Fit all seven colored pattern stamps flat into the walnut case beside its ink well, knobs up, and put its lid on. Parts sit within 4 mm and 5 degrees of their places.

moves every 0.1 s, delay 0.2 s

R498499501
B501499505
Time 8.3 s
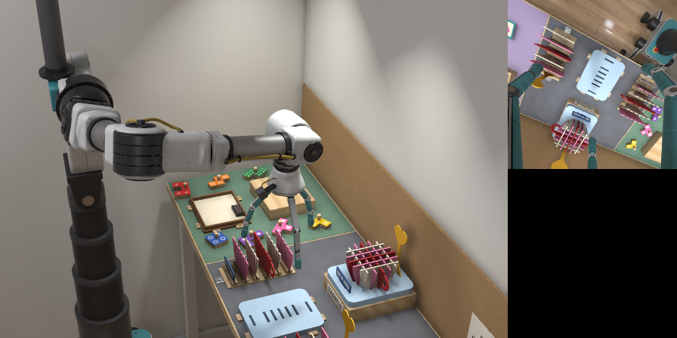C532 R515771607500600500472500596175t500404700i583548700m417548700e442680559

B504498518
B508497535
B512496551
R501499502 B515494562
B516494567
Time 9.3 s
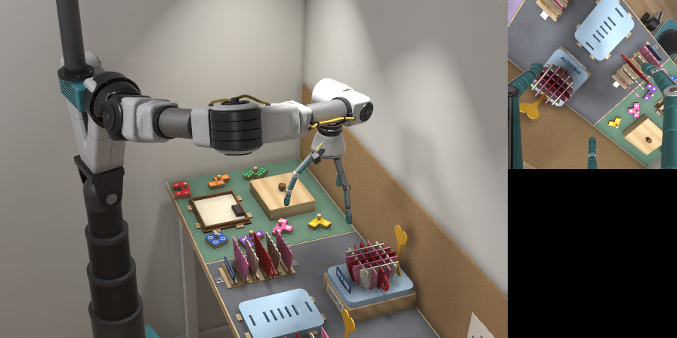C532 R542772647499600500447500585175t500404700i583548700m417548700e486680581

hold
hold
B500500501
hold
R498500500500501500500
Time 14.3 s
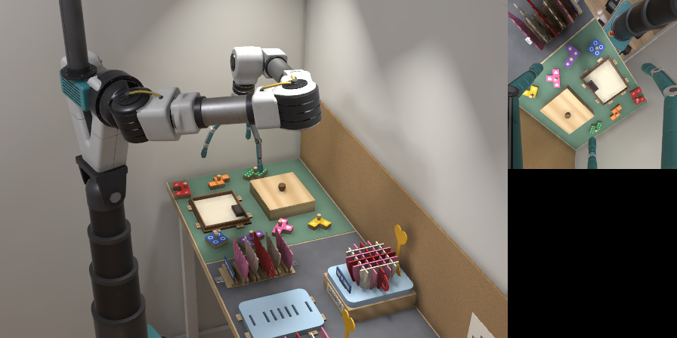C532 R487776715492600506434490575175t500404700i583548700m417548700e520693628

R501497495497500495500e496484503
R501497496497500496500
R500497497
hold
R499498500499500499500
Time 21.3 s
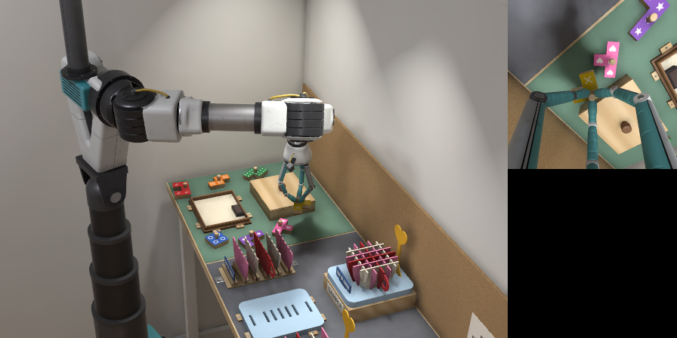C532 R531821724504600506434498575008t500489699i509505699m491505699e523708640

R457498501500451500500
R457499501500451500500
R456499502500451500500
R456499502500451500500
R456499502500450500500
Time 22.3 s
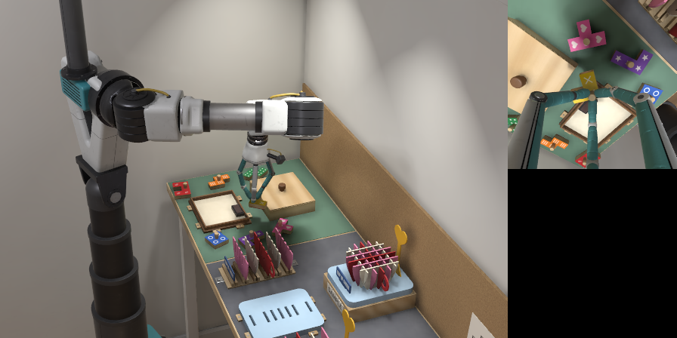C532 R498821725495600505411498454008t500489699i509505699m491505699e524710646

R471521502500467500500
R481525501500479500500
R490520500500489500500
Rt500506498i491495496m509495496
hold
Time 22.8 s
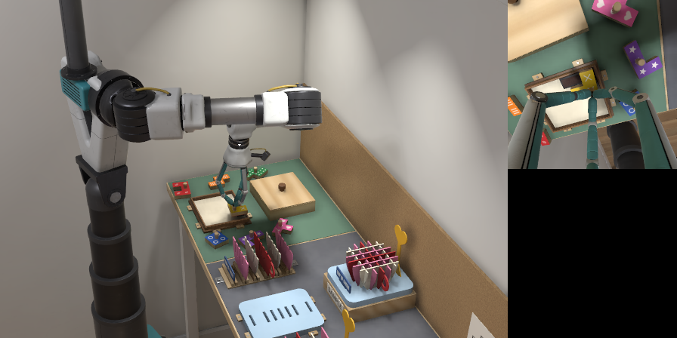C532 R483827726493600501452498412000t500493697i505502697m495502697e524710657

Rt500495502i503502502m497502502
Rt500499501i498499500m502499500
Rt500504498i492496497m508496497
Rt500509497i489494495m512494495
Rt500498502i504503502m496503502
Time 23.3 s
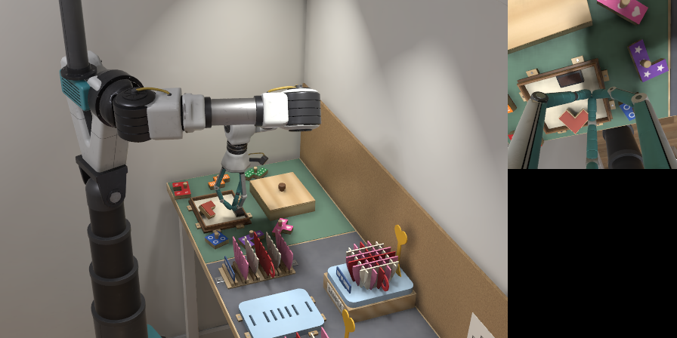C532 R482830725493600501455498410002t500491698i506503698m494503698e524711658

Rt500493502i507505502m493505502
R496496502498504501500t500488502i512507502m488507502
R494494504496509501500t500485500i514508500m486508500
R491494507493515503500t500486500i513508500m487508500
R488496509490521505500
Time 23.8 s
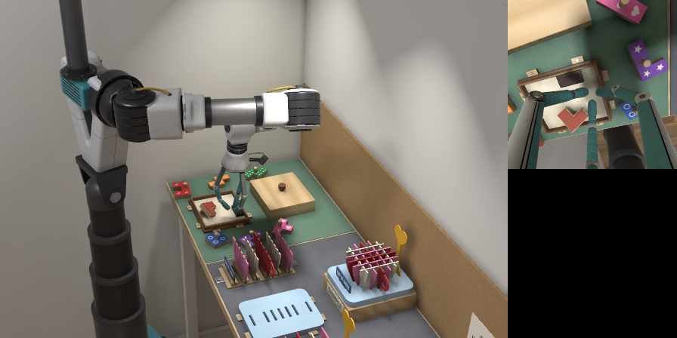C532 R482829725492600500454497411019t500483700i514508700m486508700e524711658

R487498510488525507500
R486499511488528508500
R485499511488529509500
R485499511489530510500
R485500510489530511500
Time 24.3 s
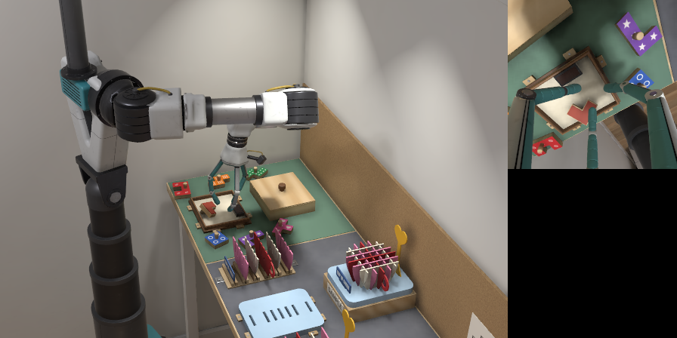C532 R477828728483598491431482430043t500472700i524514699m476514700e523714664

R486500511490530512500
R486500510491530513500e499518494
R486500509493530514500e500518487
R487501508494529513500
R488502507496527513500
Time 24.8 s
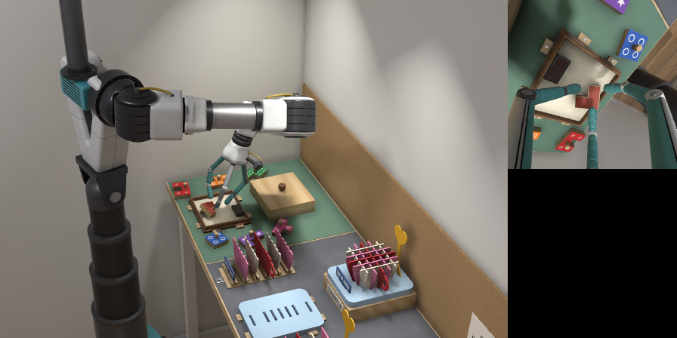C532 R471828732464592488414462466044t500472700i524514699m476514700e522721666

R490505505497521510500
R493509504498515507500
R495508502499509504500
hold
hold
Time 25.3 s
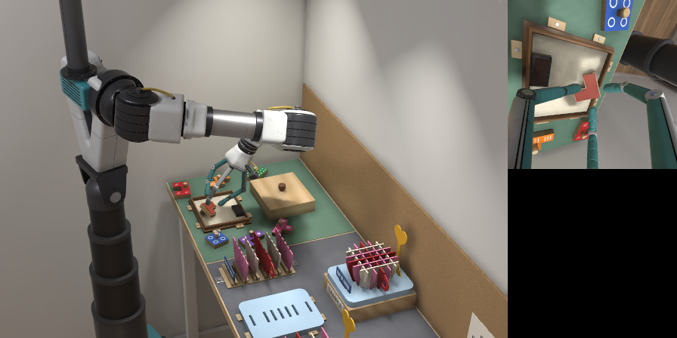C532 R466830735448585497415448495044t500472700i524514699m476514700e522727660

hold
hold
R496504500500499499500
R493508500
R491511500499499499500
R490511500
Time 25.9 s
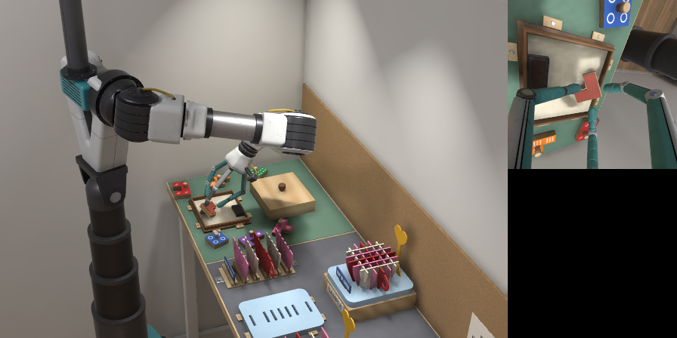C532 R466831735447585498415447497044t500472700i524514699m476514700e522729660

R491510500
R493507500
R496504500
hold
hold
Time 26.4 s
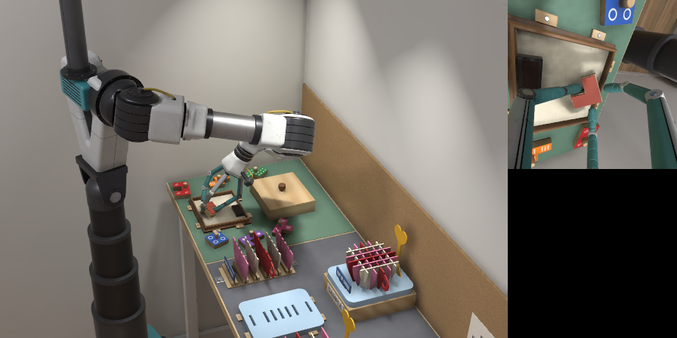C532 R463835735448585497415448497044t500472700i524514699m476514700e521731662

Rt500503500i498498500m502498500
Rt500505500i496497500m504497500
Rt500505500m504497500
Rt500505500i496498500m505498500
Rt500505500i496498500m505498500
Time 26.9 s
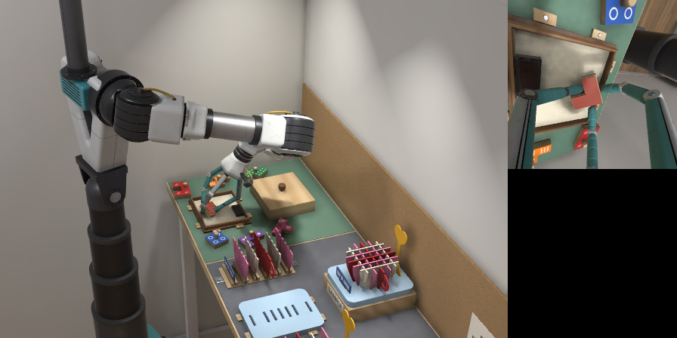C532 R463836735448585497415448497036t500476699i522512699m478512700e521731662

Rt500501500i499500500m501500500
Rt500504498i495497498m505496498
Rt500508497i489494496m510493496
Rt500511497i486492495m514491495
hold
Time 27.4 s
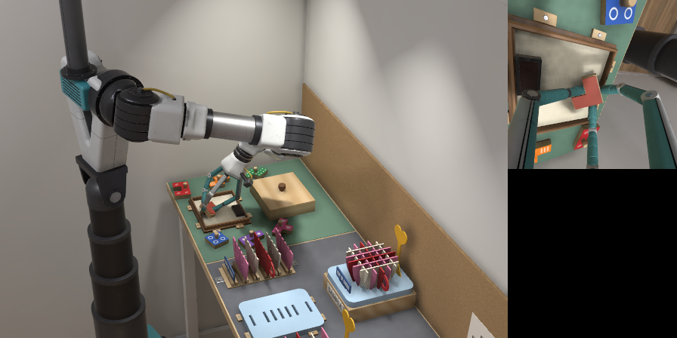C532 R463836735448585497415448497029t500479699i518511699m482511699e521731662

Ri488493496
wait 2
R499488501500497500500
R499479502500493500500
R499476505501481499500
R498481506501469497500
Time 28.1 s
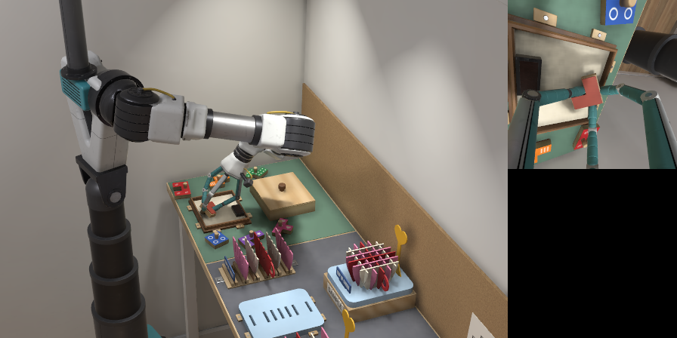C532 R463835735448585496415448496027t500480699i517510699m482510699e521731662

R497488508501460495500
R497493509502456493500i489492496
R496496508504455492500
R496497507506455492500e486484547
R497498506507455492500
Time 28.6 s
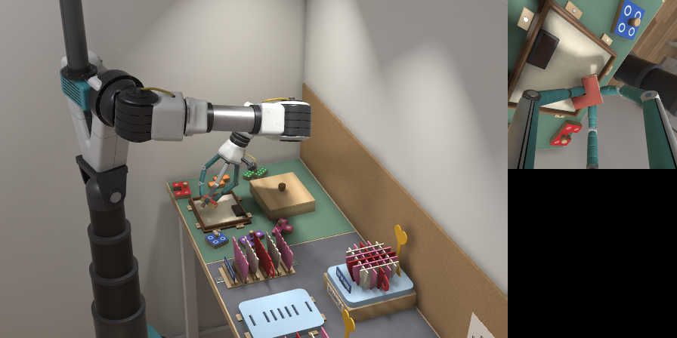C532 R463829736456587479421451463027t500480699i517510699m483510699e519727675

R497498505507454493500
R497498506506453495500
R497498505505451497500
R497499506502450499500
R497499506499449499500
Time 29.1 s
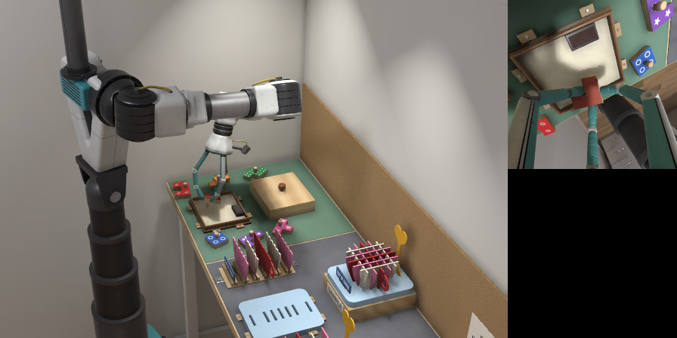C532 R464829738482593468454463420027t500480699i518510699m483510699e514721691

R497499506496450499500
R497499506493452499500
R496500506491454498500
R496500505491455497500m511491495
R496500505491455495500e470489536
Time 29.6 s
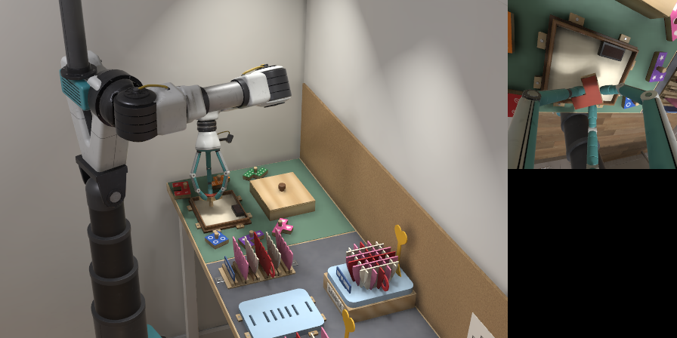C532 R465829739504593463508463407027t500480699i518510699m483510699e506718705

R496500504492455494500
R496501503494455494500
R497503502496457495500e480496519
R497510500497466497500e490510508
R498516500498476498500e495516503
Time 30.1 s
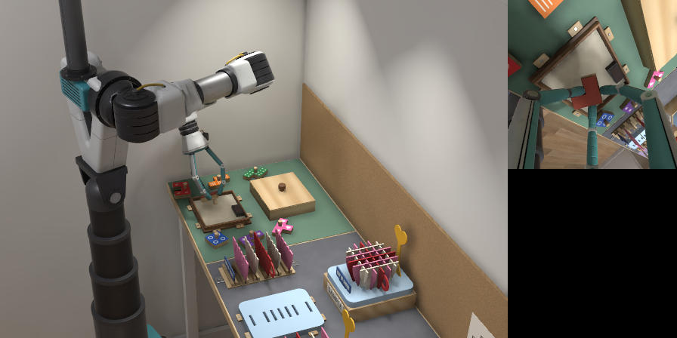C532 R466829741534587465560451437027t500480699i518510699m483510698e495714719

R498515500
R499509500500494500500
hold
hold
hold
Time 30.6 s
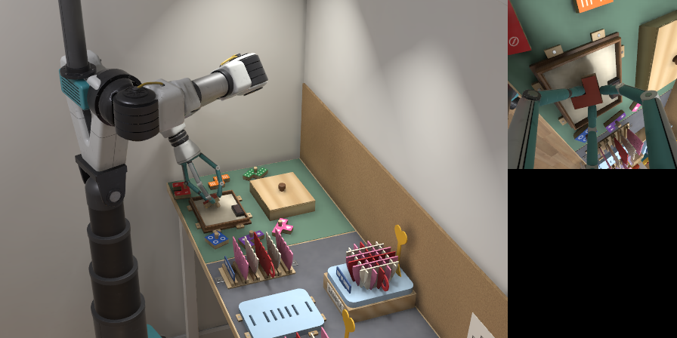C532 R467834742547585476575447460027t500480699i518510699m483510698e492718721

hold
R498500501
R498502501
R499504500
R499505500
R499504500
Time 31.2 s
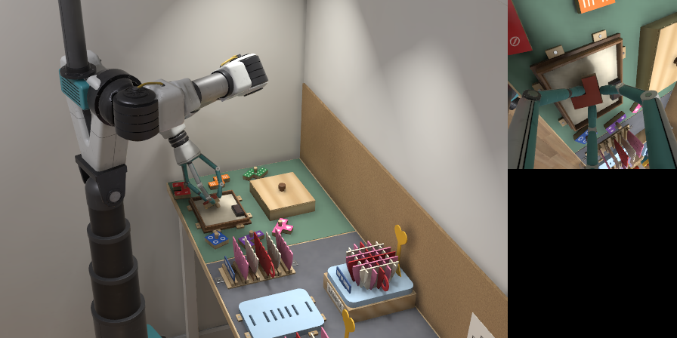C532 R467834742546585476576448460027t500480699i518510699m483510698e492718721

Re502509497
R499501500
hold
R499500500
hold
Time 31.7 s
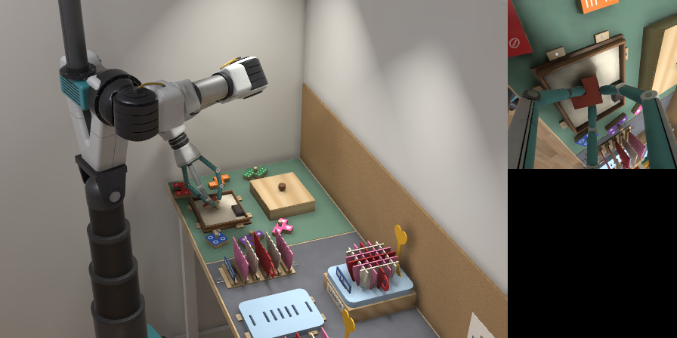C532 R467836742546585476576448460027t500480699i518510699m483510698e492720720

hold
Rt500505498i495496498m506496498
Rt500499500i500499500m501500500
Ri501500500m499500500
Rt500498500i501501500m499500500
Rt500498500i502501500m498501500
Rt500497500i502501500m498501500
Rt500495500i504502500m496502500
Rm496502500
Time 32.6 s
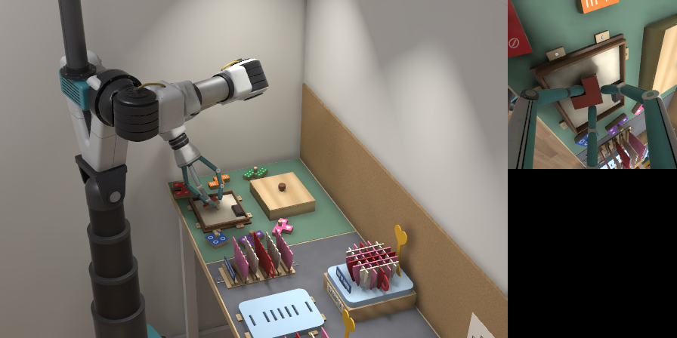C532 R467836742546585476576448460032t500477699i520511699m480511699e493721720

Ri503502500
hold
R497494501t500499501
R494485502501500501500
R495478502504500507500
R500476499508500517500
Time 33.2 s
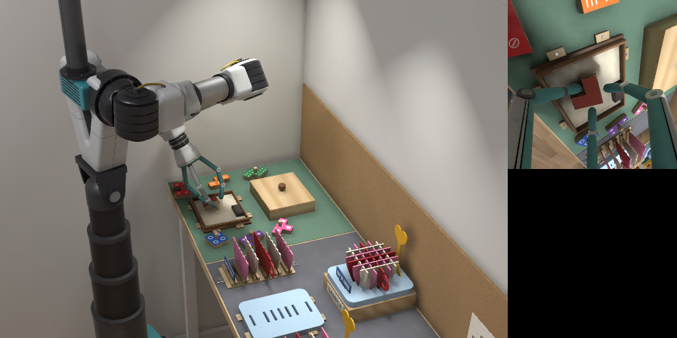C532 R467836742546585476576448460043t500472699i524514699m476514699e493721720

R507479496512500526500
R511485494515500532500
R513489493517500534500
R514493492518500535500
R515497492518500534500
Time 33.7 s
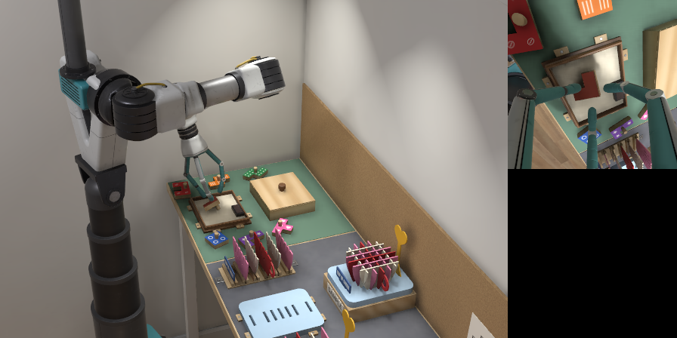C532 R466829743526595486585470456043t500471700i524514699m476514699e507714705

R516500492518501534500
R516502493518501534500t500502499
R516505493518501534500t500506498i495497499m506497499
R516507493518501534500t500503500i499499501m501500501
R516511493519501534500t500501500i498499500m502499500
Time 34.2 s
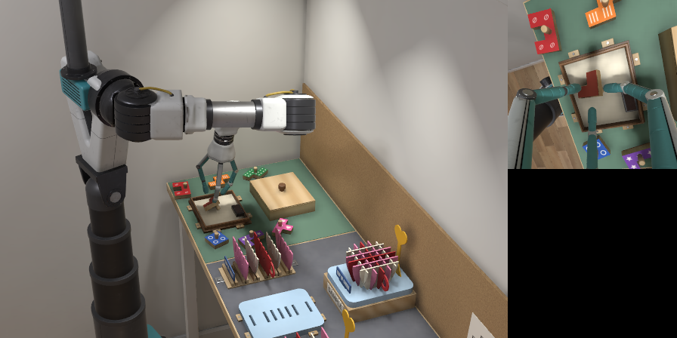C532 R468829741480598509586522455043t500472700i524514699m476514699e522721664

R515514494518501532500t500505499i493496498m506496498
R512518495516501528500t500499500i499500500m500500501
R507516497513501521500t500498501i502501501m498501501
R503511499
R500505500505500506500
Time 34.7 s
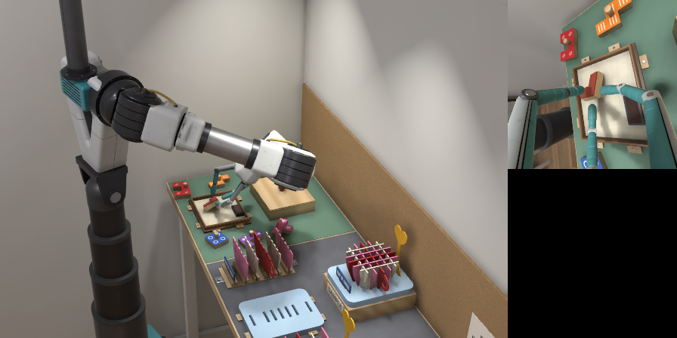C532 R472832739441575529566566464029t500478698i518510698m482510698e518742637

R499501501502500502500
hold
hold
hold
R494502502
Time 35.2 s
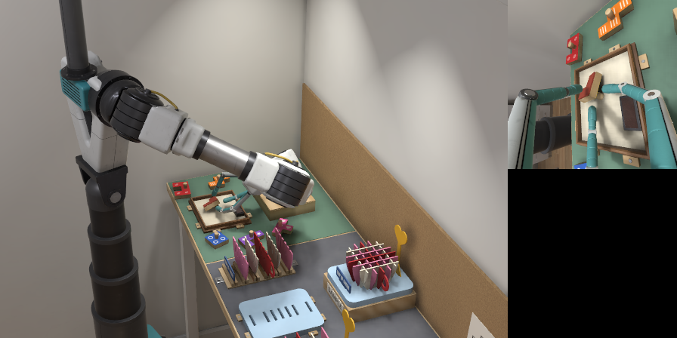C532 R472834740433566535558575469038t500474700i522513699m478512700e515748634

R490506503
R488508504
R488509505
R490507505
R492506504
hold
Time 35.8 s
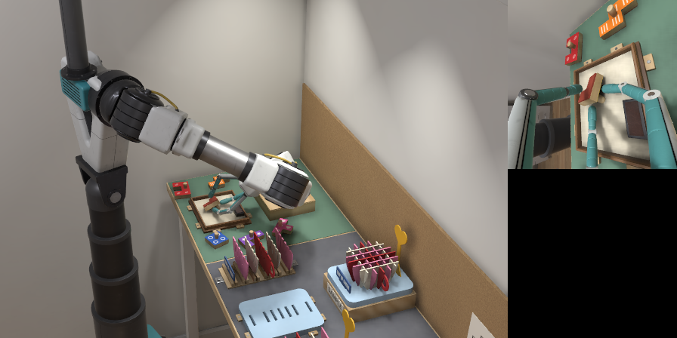C532 R469836741433566535558575469038t500474700i522513699m478512700e514750635

hold
hold
Rt500503500i498499500m503499500
R498499500t500509500i493496500m508496500
Rt500512500i490494500m511494500
Rt500502499i497498499m503498499
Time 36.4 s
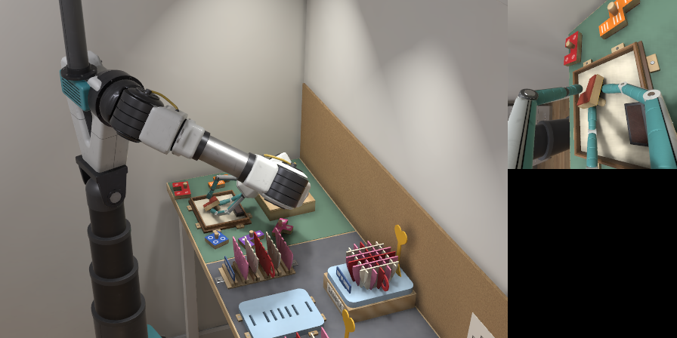C532 R468838742433566535558575469037t500475700i522513699m479512700e514751636

Rt500505498i493496497m506496497
Rt500509496i490493495m510493495
Rt500511497i489493496m511492496
Rt500511496
Rt500511497i493494498m507493497
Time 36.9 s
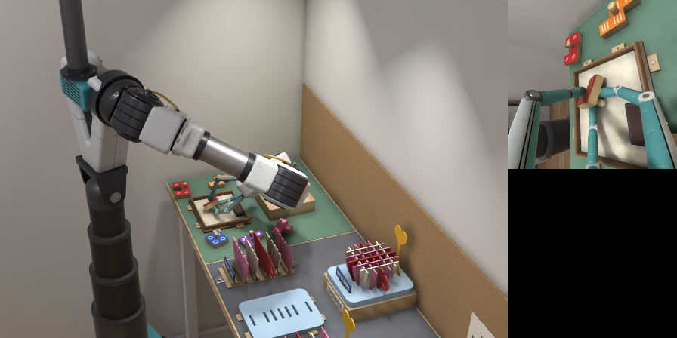C532 R468838742433566535558575469017t500483699i511508697m489508698e514751636

Ri494494498
hold
hold
R499497501
R499493501
R499486501499501500500
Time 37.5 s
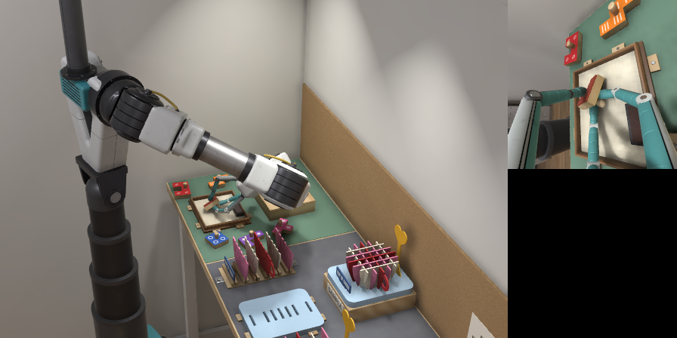C532 R468838742433566535558575469013t500483699i508508697m492508697e514751636

R498479500498502501500i495492497e505487495
R498474500495505502500e507482495
R498472500492509504500
R498477500487514506500m505492498
R498482501483519508500
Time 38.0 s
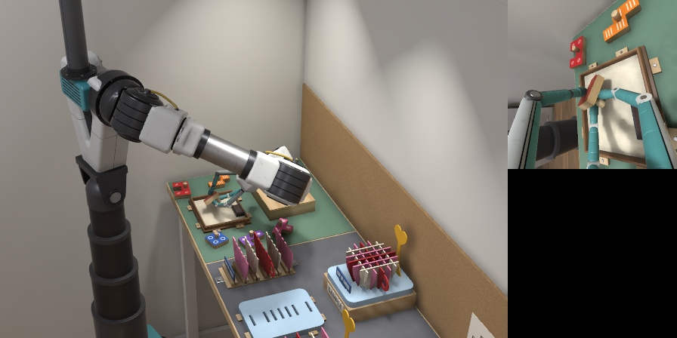C532 R468832742434566535556575465012t500483699i508507697m493508697e515748635

R497489501478525511500
R496494501473530513500
R496496501470534516500
R497498501468537517500
R497498501467539518500e505484500
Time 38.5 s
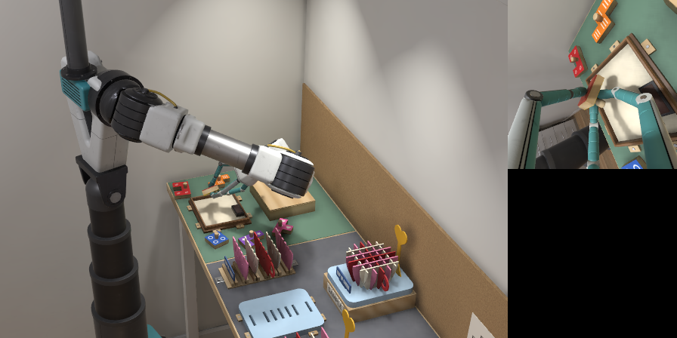C532 R467826742435567537531567433012t500483699i508507697m493507697e517742634

R497499501466541518500
R497499501466541519500i496492498m504491497
R496499501467541519500
R496499501467542520500
R496498501468542520500
